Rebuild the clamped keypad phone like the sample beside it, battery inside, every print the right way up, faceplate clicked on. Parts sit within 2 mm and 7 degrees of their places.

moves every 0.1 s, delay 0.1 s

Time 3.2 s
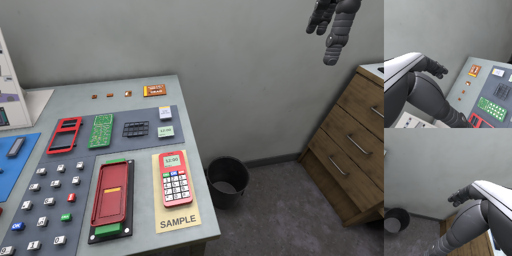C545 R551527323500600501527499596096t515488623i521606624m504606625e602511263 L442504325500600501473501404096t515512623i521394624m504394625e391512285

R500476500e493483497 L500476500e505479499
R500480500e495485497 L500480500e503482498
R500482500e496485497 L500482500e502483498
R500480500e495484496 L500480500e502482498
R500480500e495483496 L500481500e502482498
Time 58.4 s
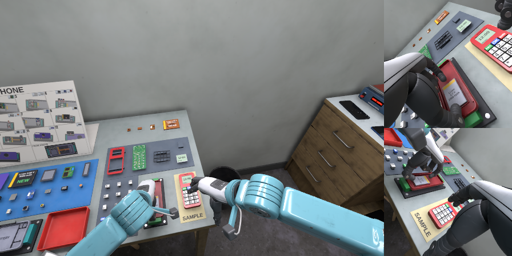C545 R508637307483598493437494577096t515488623i521606624m504606625e597588258 L468651314503600498520498402033t516486610i516420611m506456567e418612241

L498500512503501502500m500499504
L498502511503501502500m500499503
L498504509504501502500
L499506505
L500508502501500501500
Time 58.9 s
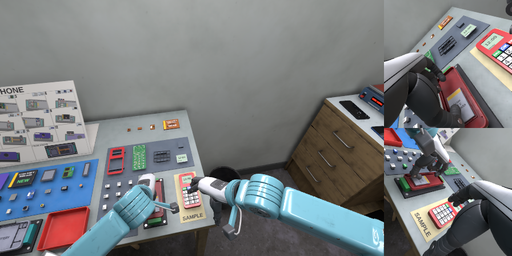C545 R508637307483598493437494577096t515488623i521606624m504606625e597588258 L467651320499600505519505402034t515487610i515420611m506456574e419612243

L500507500
hold
L499501500t501501501
L499496500e497499503
L500494500
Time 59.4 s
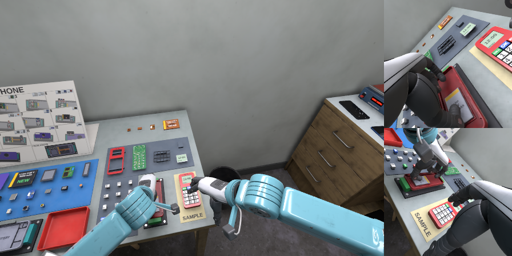C545 R508637307483598493437494577096t515488623i521606624m504606625e597588258 L467652320499600505519505402033t515486609i515420611m506456574e419612243

hold
hold
L500499500
hold
Lt501497496i501502496
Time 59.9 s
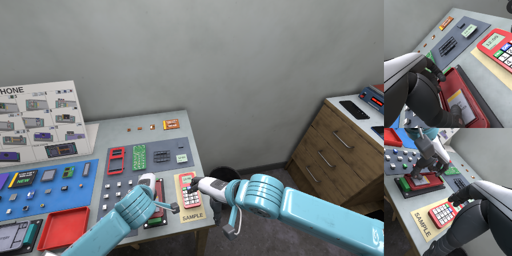C545 R508637307483598493437494577096t515488623i521606624m504606625e597588258 L467651320499600505519505402034t515487610i515420611m506456574e418612244

L500496501t500498500i500502500
L498492504t500496500i501504500m500500498
L494488513t500499500i500501500m500500501
L490487523t500497498i500502498m500500499
L485490534499500500500t500495498i500504498m500500497
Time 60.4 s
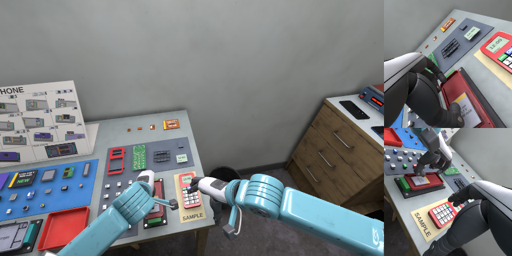C545 R508637307483598493437494577096t515488623i521606624m504606625e597588258 L466648323499600505519505402029t516484609i516423610m506456573e418612246

L481494541
L480498545499500499500t500502499i500498499m500500502
L480501546499500499500
L480503545499500500500
L480505545499500500500
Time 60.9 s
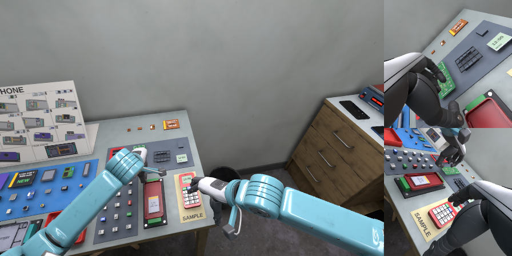C545 R508637307483598493437494577096t515488623i521606624m504606625e597588258 L457645343500600503519503402027t516482607i516424608m506456573e417610261

L480507545e499490531
L480508543
L483508537500500500500
L487508529499499500500
L492507518
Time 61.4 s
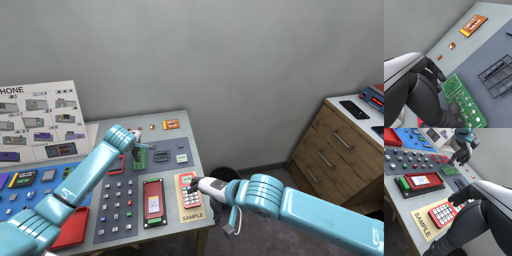C545 R507639305483598493437494577096t515488623i521606624m504606625e595590256 L444651365500600501519501402029t516484607i516422608m506456574e417606277

L496505509500500500500
L499503504
hold
L500500500
hold
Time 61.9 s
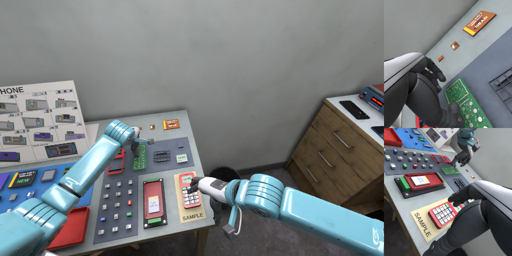C545 R508637307483598493437494577096t515488623i521606624m504606625e597588258 L444651371500600500519500402029t516484607i516422608m506456574e419604280

hold
L500503500
L500506501
L500508501
L499508501499500500500
L499508501
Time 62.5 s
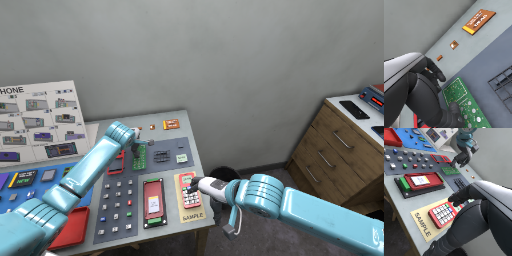C545 R508637307483598493437494577096t515488623i521606624m504606625e597588258 L444653372500600500519500402029t516484607i516422608m506456574e419604280

L500507501
L501507500
L500507500
L500505500
L500502500
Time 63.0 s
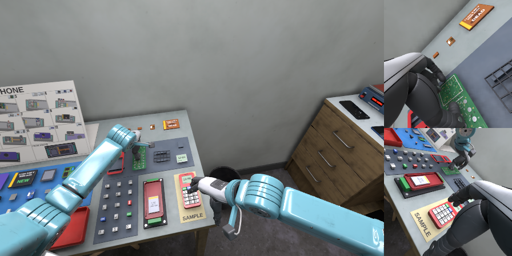C545 R508637307483598493437494577096t515488623i521606624m504606625e597588258 L444657372500600499519500402029t516484607i516422607m506456574e420604281

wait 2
Lt501495499i501505500
hold
Lt501495500
Lt500501500i500501500
Lt500498500i500503500m500500499
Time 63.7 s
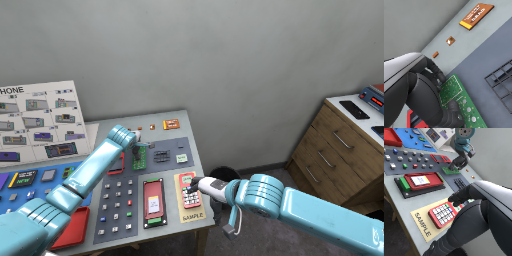C545 R508637307483598493437494577096t515488623i521606624m504606625e597588258 L444657372500600500519500402025t516481606i517425607m506456574e420604281

Lt500496499i500505499m500500497
Lt500495499i500506498
Lt500494499i501506498m500500497
L500500499m500500497
L500498499m500500497
L500495499m500500497
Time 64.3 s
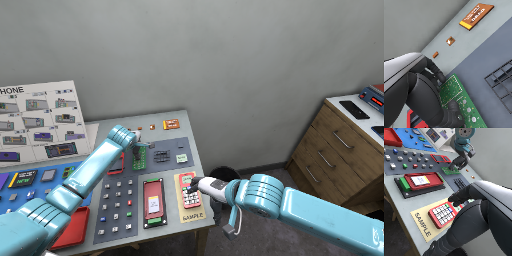C545 R508637307483598493437494577096t515488623i521606624m504606625e597588258 L444657372500600500519500402025t516481607i516425607m506456570e420604280

L500491500
L502487496m500500497
L505481490
L509478480m500500497
L514480469
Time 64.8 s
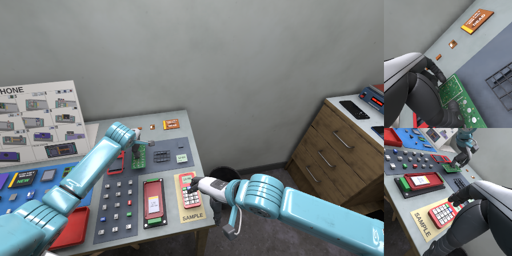C545 R507639305483598493437494577096t515488623i521606624m504606625e595590256 L444653368500600500519500402025t516481607i516425607m506456566e417606277

L518485461
L520491458500500501500m500499498
L521496458e498508475
L521499457
L520503457500500500500
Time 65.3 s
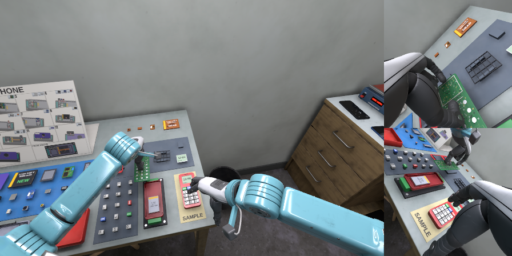C545 R508637307483598493437494577096t515488623i521606624m504606625e597588258 L454645350499600501519501402026t516481607i516425607m506455563e417609267

L520506457
L519508462500500501500
L515509469
L511509479
L506508489
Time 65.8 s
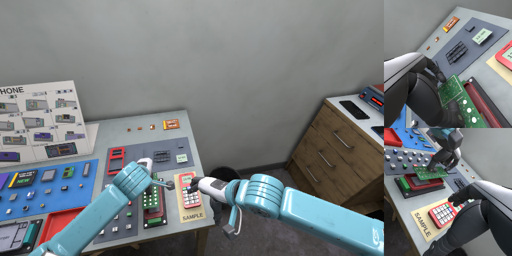C545 R508637307483598493437494577096t515488623i521606624m504606625e597588258 L464648329498600501520502402026t516481607i516425607m506455562e419612252

L502506496
hold
L500501499
hold
hold
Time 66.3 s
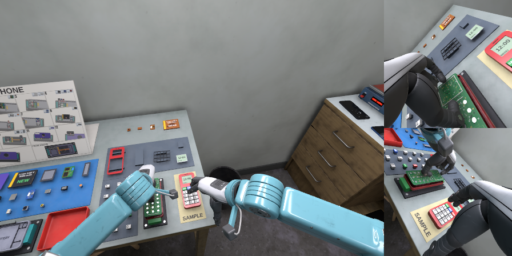C545 R508637307483598493437494577096t515488623i521606624m504606625e597588258 L465650327498600501520501402026t516481607i516425607m506455562e419612251

L500503500
L500505500501500499500
L500505500
L500504500
L500502500500499500500
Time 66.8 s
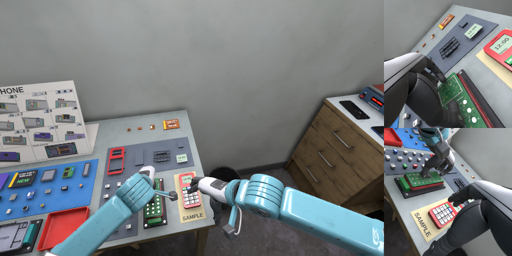C545 R508637307483598493437494577096t515488623i521606624m504606625e597588258 L465652327499600502519502402026t516481607i516425607m506455562e419612250

L501501500
L501501500499499500500
hold
L500501500499500499500
hold
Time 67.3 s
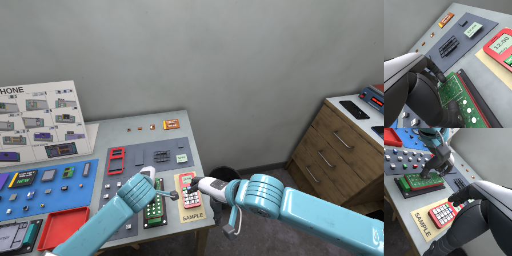C545 R508637307483598493437494577096t515488623i521606624m504606625e597588258 L466652327499600501521501402026t516481607i517425607m506455562e420613250

L500501500500501499500
L500500500
hold
hold
hold
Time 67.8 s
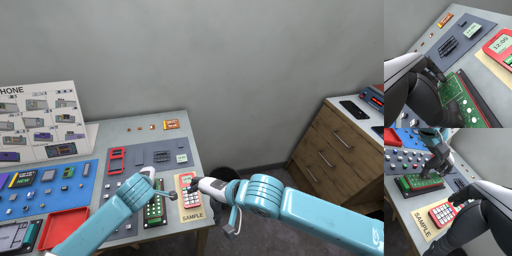C545 R508637307483598493437494577096t515488623i521606624m504606625e597588258 L466652327500600501520501402026t516481607i517425607m506455562e419612250

Lt500497499i500503499
Lt499500500i500501500
L500498500t499501500i500499500
L501495501t499502500i500498500
L504491506t500501500m500500501
L509487513t501501500m500501505e509501517
L515487522m500502507e516502526
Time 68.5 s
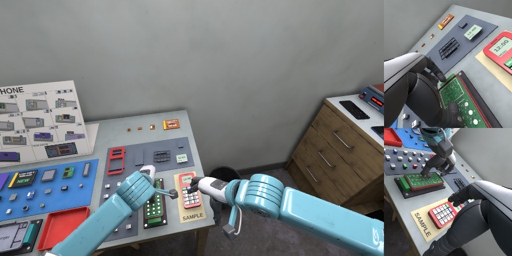C545 R508637307483598493437494577096t515488623i521606624m504606625e597588258 L466650327500600501520501402028t515483607i516423607m506455563e420613251

L521491531m500502508e523501531
L525496536m500500506e528500533
L526499537m500499504e529497533
L526503537m500499503e527494532
L526505537501501500500e520489536
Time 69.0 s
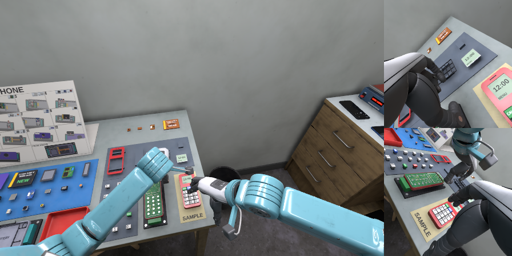C545 R507639305483598493437494577096t515488623i521606624m504606625e595590256 L476648341500600500520500402028t516483607i516423607m506457573e431614265

L523507534e514487536
L519509529e510486532
L514508521e508489522
L508506512e504493513
L503505505e501497506
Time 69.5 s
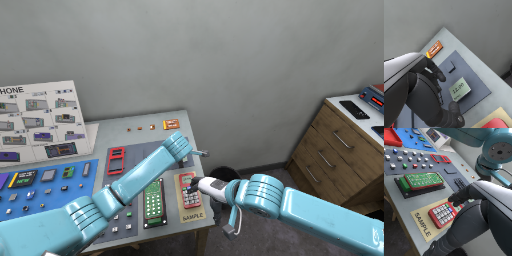C545 R507639305483598493437494577096t515488623i521606624m504606625e595590256 L487652358500600501519501402028t516483607i516423607m506456574e439607282

hold
hold
hold
L499494497501500500500
L496488493
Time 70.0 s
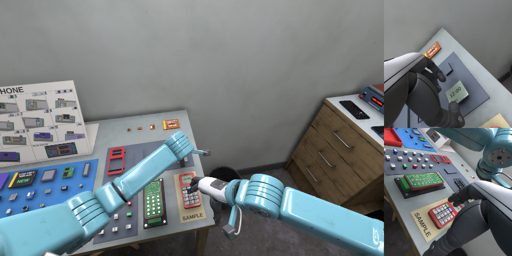C545 R507639305483598493437494577096t515488623i521606624m504606625e595590256 L488653359500600501519501402028t516483607i516423607m506456574e439607283

L489486484501500500500
L482488475501500500500
L478493468501500501500
L477497466501500501500
L477500466501500501500e469504475
